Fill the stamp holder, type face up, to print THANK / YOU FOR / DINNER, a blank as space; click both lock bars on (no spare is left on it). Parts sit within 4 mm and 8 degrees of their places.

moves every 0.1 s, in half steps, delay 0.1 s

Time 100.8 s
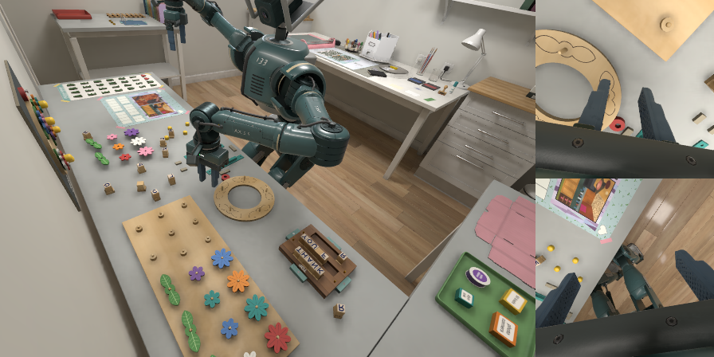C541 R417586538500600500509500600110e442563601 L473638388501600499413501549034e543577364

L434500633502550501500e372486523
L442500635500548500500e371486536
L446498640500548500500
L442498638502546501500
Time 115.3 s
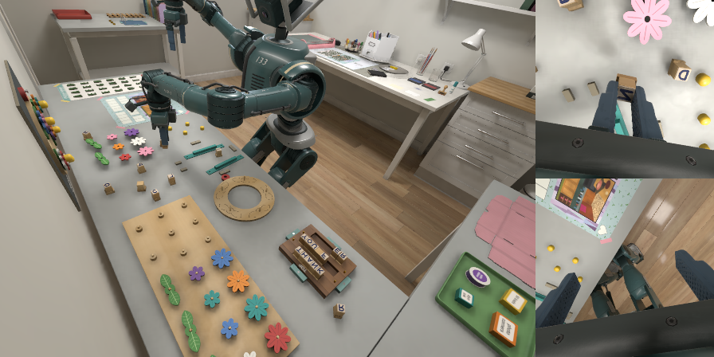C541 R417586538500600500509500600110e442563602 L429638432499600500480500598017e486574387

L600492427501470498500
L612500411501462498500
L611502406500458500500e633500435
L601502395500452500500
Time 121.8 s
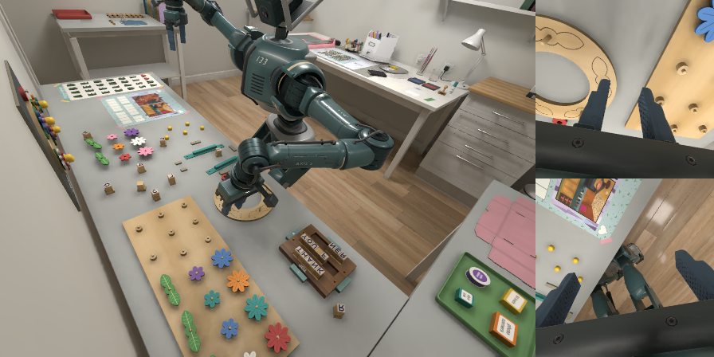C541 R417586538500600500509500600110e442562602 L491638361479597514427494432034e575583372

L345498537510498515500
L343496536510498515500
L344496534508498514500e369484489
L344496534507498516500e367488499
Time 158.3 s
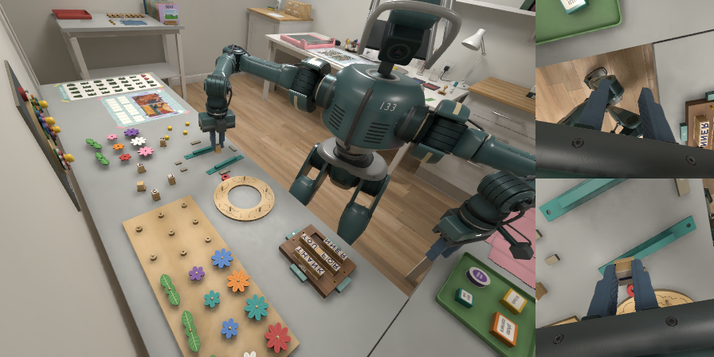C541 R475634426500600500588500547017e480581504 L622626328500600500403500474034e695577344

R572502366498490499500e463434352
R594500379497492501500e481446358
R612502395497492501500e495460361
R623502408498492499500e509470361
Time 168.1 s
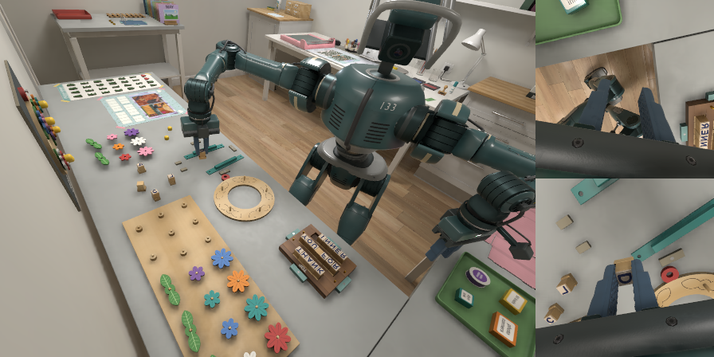C541 R466634417499600500592501540017e475575493 L622626328500600500403500474034e695577344

R630502408499488497500e481460395
R629502410499488497500e489460383
R627500409498488499500e499464371
R630502408498488499500e511470357
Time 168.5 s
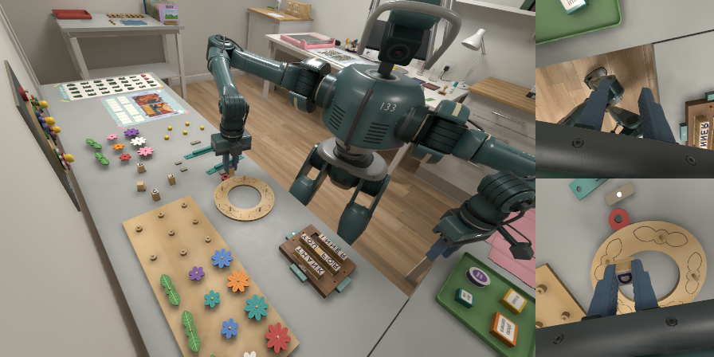C541 R492634398499600500588500548017e471567472 L622625327500600500403500474034e695577344

R630502408498488499500e525472354
R631502406499488497500e541478352
R629500407499490497500e555486355
R629500407498490499500e568494361
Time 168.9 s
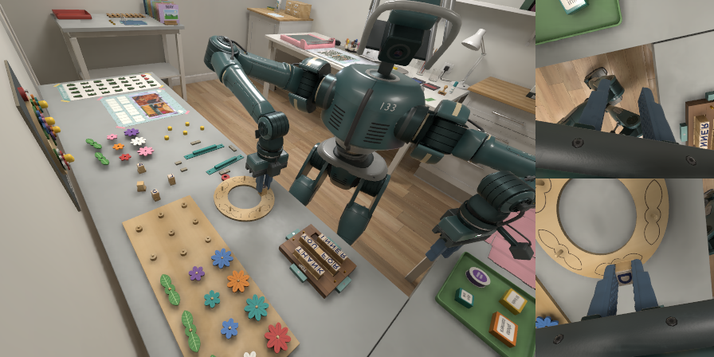C541 R519635379500600500583500555017e476561442 L622626328500600500403500474034e695577344

R629500407498488499500e579500370
R624502411498488499500e587504382
R610500419498490499500
R588504436498492499500
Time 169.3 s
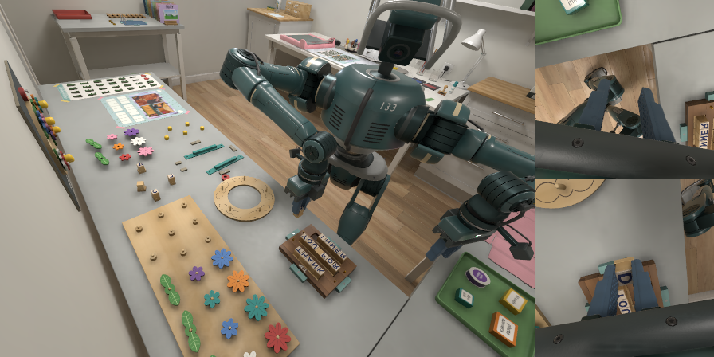C541 R545635361499600500579500562017e492560415 L622626327500600500403500474034e695577344

R559510456
R532526475
R512546488
R502548497
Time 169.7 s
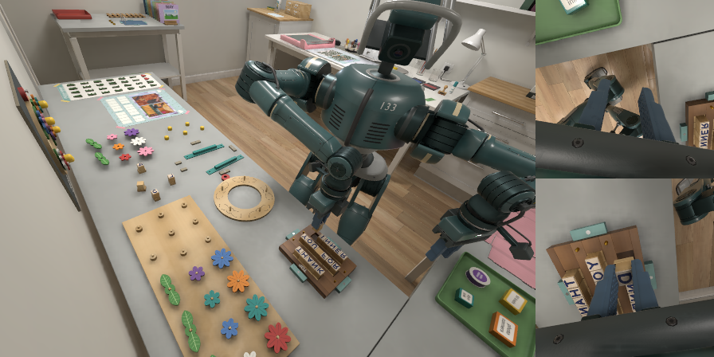C541 R555638353500600500577500564017e503563404 L622626328500600500403500474034e695577344

R498526499500498500500
R500506500
hold
hold
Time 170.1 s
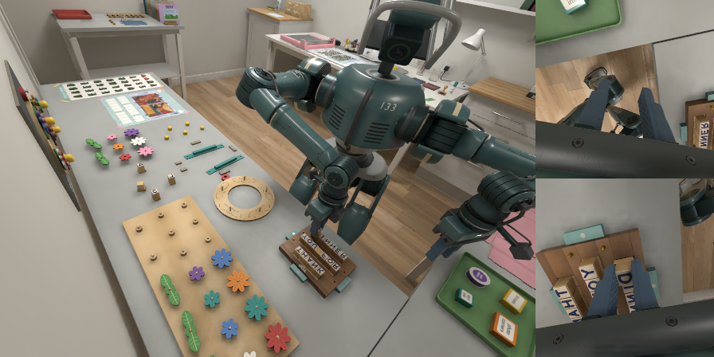C541 R555643353500600500576500564017e503567403 L622626327500600500403500474034e695577344

R501502498
R503504495
R503508495
R502510497
R501510498
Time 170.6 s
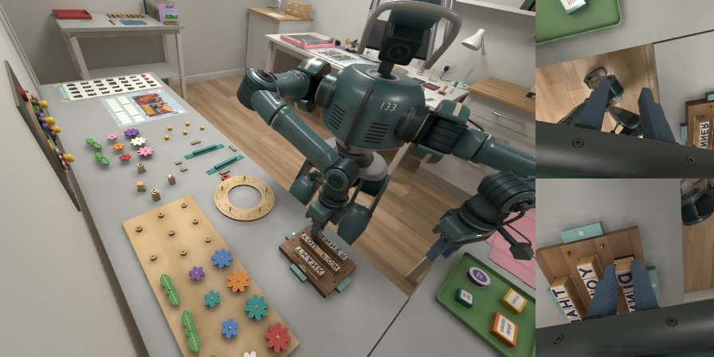C541 R556644353500600500576500565017e504567402 L622626327500600500403500474034e695577344

R501508498
R500510500
R500510500
R500510500
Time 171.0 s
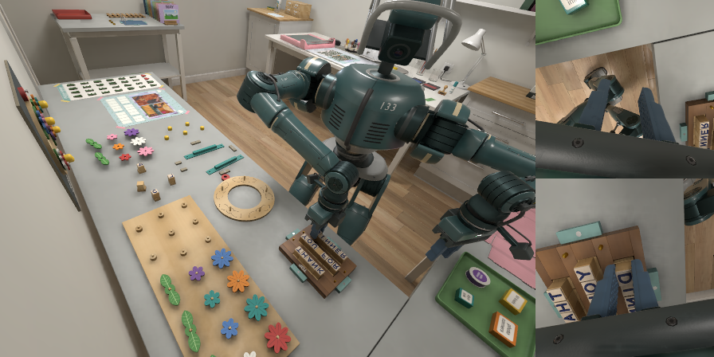C541 R556646352500600500576500564017e504568402 L622626327500600500403500474034e695577344

hold
hold
R500502500500500500517
hold
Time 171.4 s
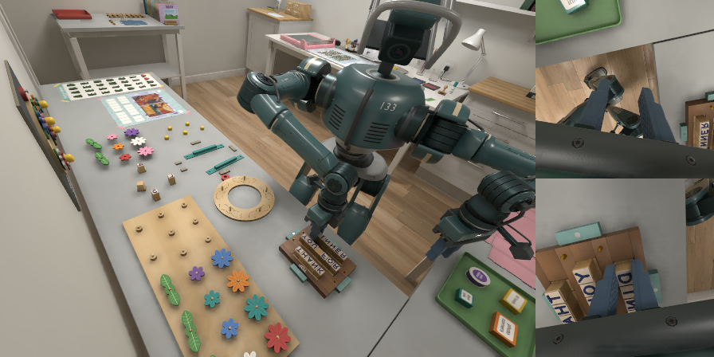C541 R556647352500600500576500565017e505569402 L622626328500600500403500474034e695577344

hold
hold
hold
R500474500
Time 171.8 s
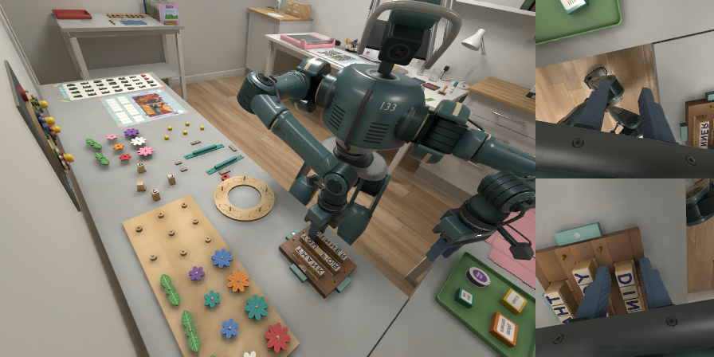C541 R556647352500600500576500564034e505569401 L622626327500600500403500474034e695577344

R500442500
R500442500
hold
R500496500
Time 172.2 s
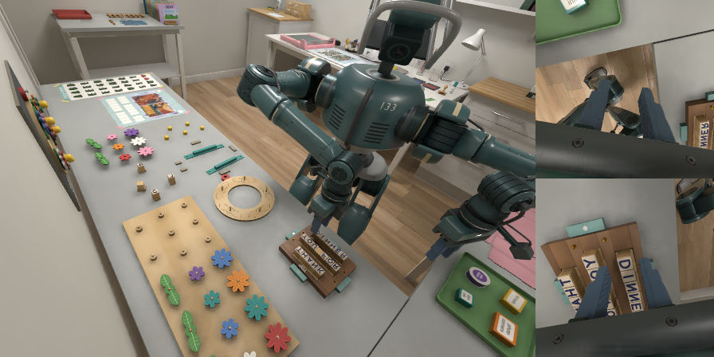C541 R556638352500600500576500564034e504565403 L622625328500600500403500474034e695577344

hold
R500500500500500500540
R489496510500500500540
R475490527500500500540
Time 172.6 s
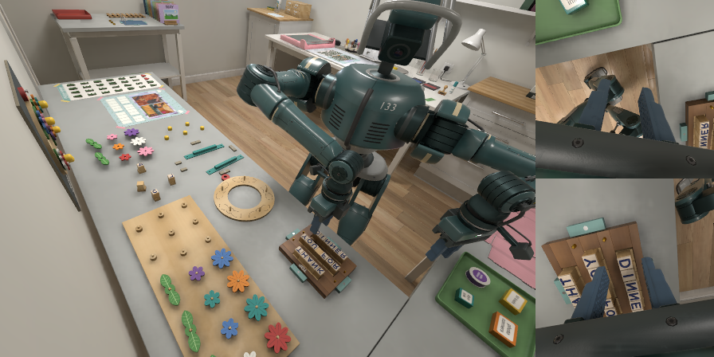C541 R556638352500600500576500564044e504565403 L622626327500600500403500474034e695577344

R445490553500500500540
R417496579500500500540e423480577
R400500592500500500540e415482598
R395500593500500500535e416492613
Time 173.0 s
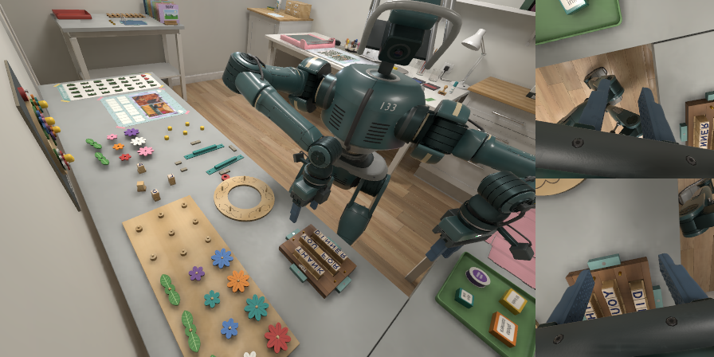C541 R543637365500600499576501565080e494562413 L622626327500600500403500474034e695577344

R387500586e426500619
R379500577
R374500569
R372500565503500499500
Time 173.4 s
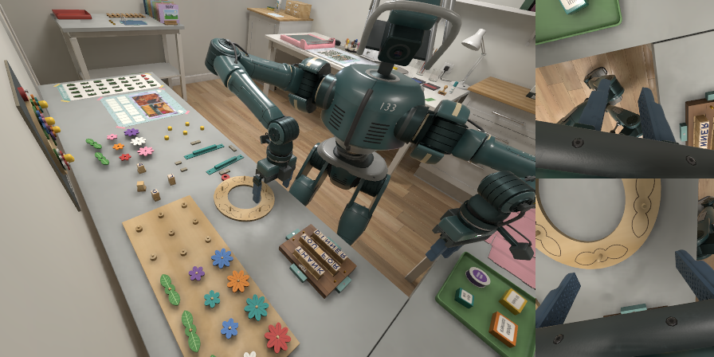C541 R519637382500600499576501565110e478561437 L622626327500600500403500474034e695578344

R374500569
R378500574e484520623
R387500583e496522623
R392500594e506528625
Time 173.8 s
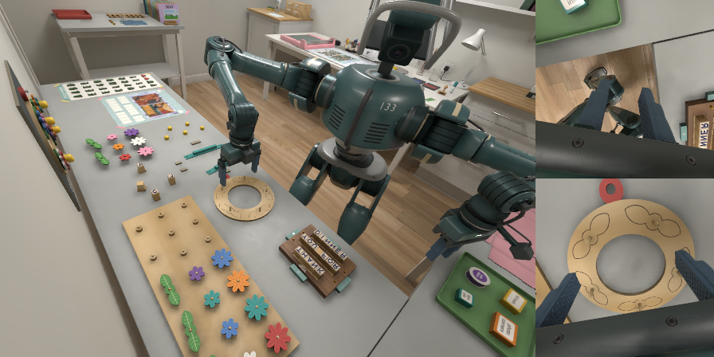C541 R494637397501600500576500565110e471566464 L622625327500600500403500474034e695577344

R403500603
R411500610
R420500617
R428500623
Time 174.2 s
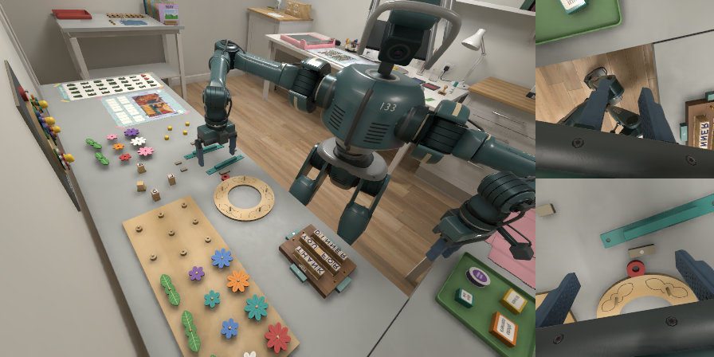C541 R474637419501600499576500565110e474574491 L622626327500600500403500474034e695577344

R439502617
R448508606
R460518581
R475528553
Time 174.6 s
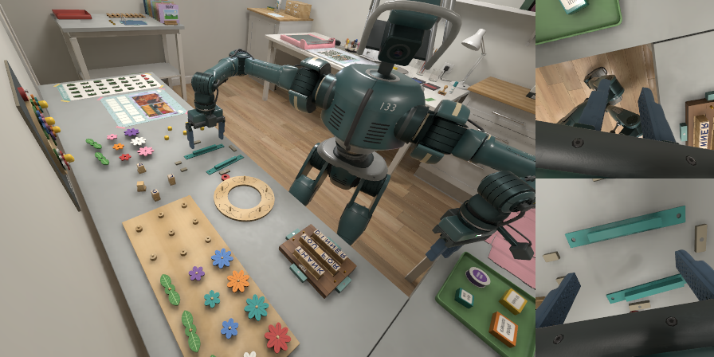C541 R462638442500600499576500564110e485586512 L622626328500600500403500474034e695577344

R486524527
R494512510
hold
hold
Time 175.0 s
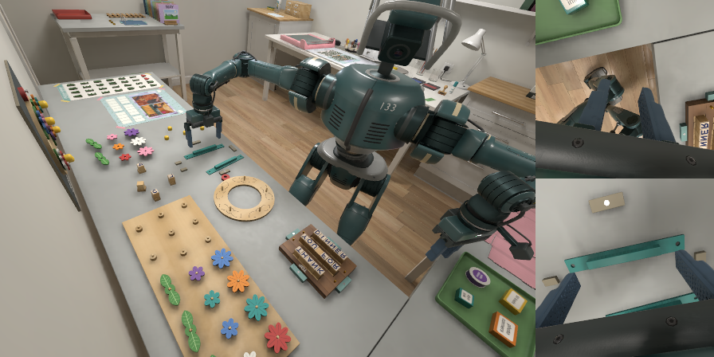C541 R459642447500600500576500565110e489589516 L622626327500600500403500474034e695577344

R499530497e499508497
R498556496500502500500
R498554496
R500536500
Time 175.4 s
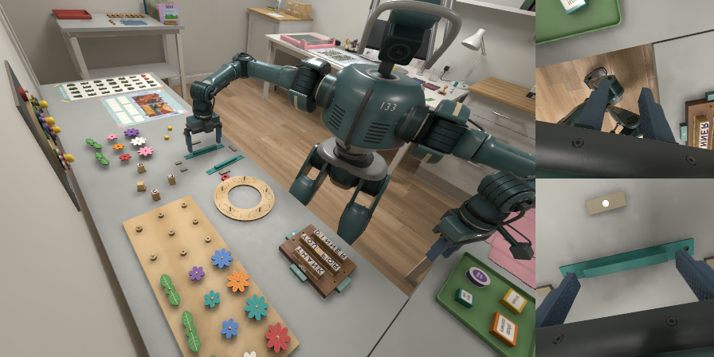C541 R459649447500600500577500564110e489590516 L622625327500600500403500474034e695577344

R500516500
hold
R500500500
hold
R500500500500500500482
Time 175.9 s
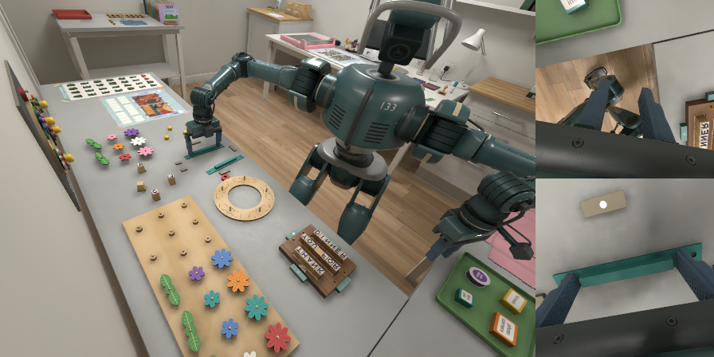C541 R459653447500600500577500564110e488589516 L622626327500600500403500474034e695577344

hold
hold
hold
R500492500
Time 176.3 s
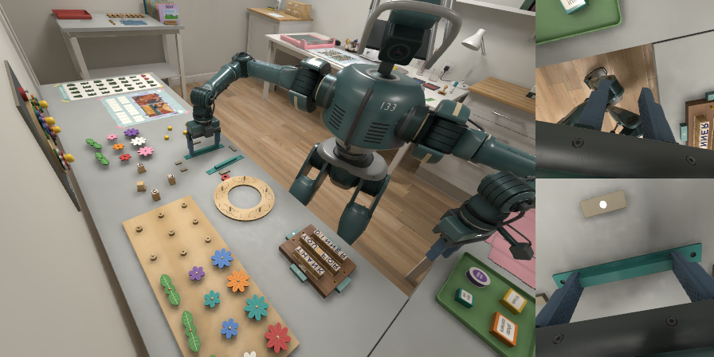C541 R459653447500600500577500564099e488589516 L622626327500600500403500474034e695577344

R500460500500500500491
R502426497
R512422479500508500500
R522440455500518500500
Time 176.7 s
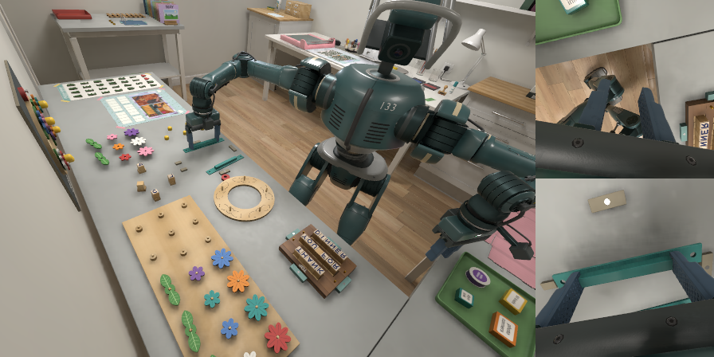C541 R459642446500600500577500563099e489589516 L622626328500600500403500474034e695577344

R539468416500532500500
R555488386500546500500
R568500373500552500500
R576502371500556500500e448436377
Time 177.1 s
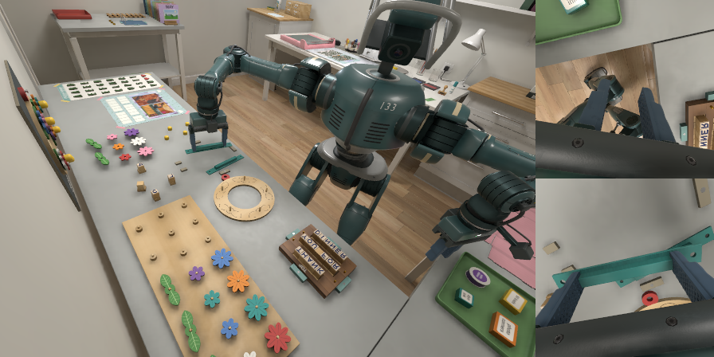C541 R468636428499600500591500541099e480581505 L622626327500600500403500474034e695577344

R586502377498556499500e461438371
R594500384498556499500
R605500393498556499500
R612500399497556501500
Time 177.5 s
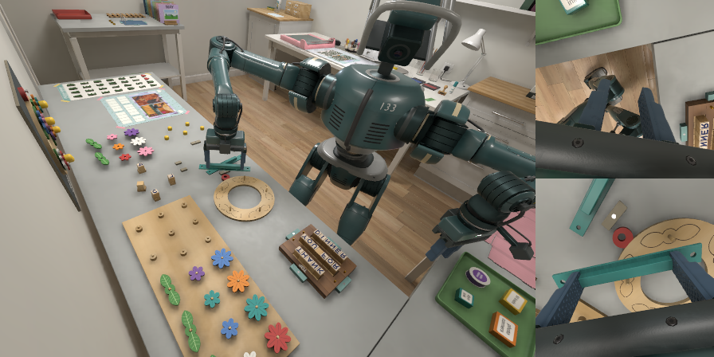C541 R487636403500600501600500503099e472569478 L622626327500600500403500474034e695577344

R617500403498556499500e515462359
R616500402498554499500e529468356
R611500394500550500500e541478354
R605500388498546499500e556488356
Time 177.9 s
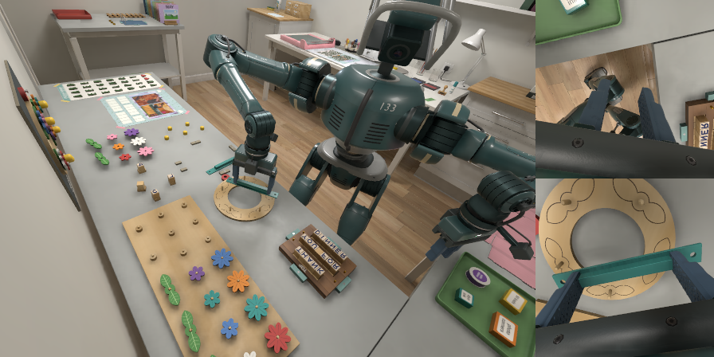C541 R511636382500600501593501464099e474562449 L622626327500600500403500474034e695578344

R599500382498542499500
R598500380497540501500
R598502377497536501500
R596500380498532499500
